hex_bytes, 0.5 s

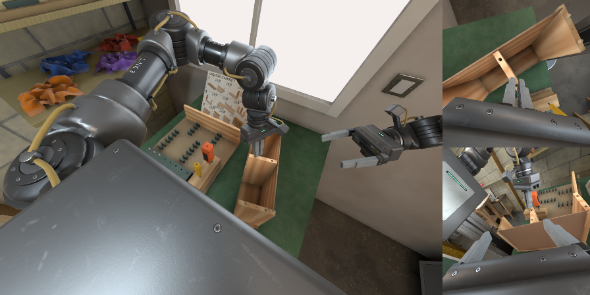R 339 366 244, -94 34 -2, 8 27 96, 110. L 135 459 296, 14 95 -27, -88 0 -47, 6. Base. Head 34 55. Camera 762, 0 82 57, 100 0 0

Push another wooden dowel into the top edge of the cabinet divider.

80080080080080080000A7B67FE8A3800800800FFF800800800800800
